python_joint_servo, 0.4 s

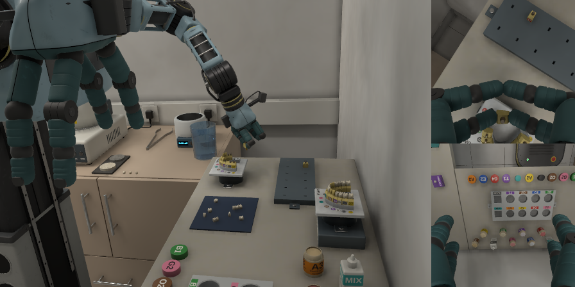R joints 19 107 -1 124 -66 96 122, 341 -359 375, 0 0 -100, 0 100 0, 112, tips 19 -66 131, 19 66 131, -19 66 131, -19 -66 131. L joints 76 79 -113 128 -141 65 9, 388 341 90, 32 21 -92, 54 -84 0, 0, tips 19 7 108, 19 -7 107, -19 -14 109, -19 13 108. Torso joints 832. Base. Camera 541 -655 489, -24 90 -36, 97 23 -8
right.servo_j([0.340, 1.860, -0.026, 2.168, -1.158, 1.676, 2.137])
right.gripper.move(0.112)
right.move_thumb(0.019, -0.066, 0.131)
right.move_index(0.019, 0.066, 0.131)
right.move_middle(-0.019, 0.066, 0.131)
right.move_ring(-0.019, -0.066, 0.131)
left.servo_j([1.325, 1.380, -1.968, 2.227, -2.467, 1.136, 0.152])
left.gripper.move(0.000)
left.move_thumb(0.019, 0.007, 0.108)
left.move_index(0.019, -0.007, 0.107)
left.move_middle(-0.019, -0.014, 0.109)
left.move_ring(-0.019, 0.013, 0.108)
torso.move(0.832)
base.move(0.000, 0.000, 0.000)

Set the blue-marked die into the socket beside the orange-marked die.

right.servo_j([0.335, 1.861, -0.021, 2.167, -1.159, 1.674, 2.137])
left.servo_j([1.272, 1.514, -2.017, 2.298, -2.574, 0.947, -0.143])
left.move_index(0.019, -0.006, 0.108)
left.move_middle(-0.019, -0.011, 0.107)
left.move_ring(-0.019, 0.010, 0.107)
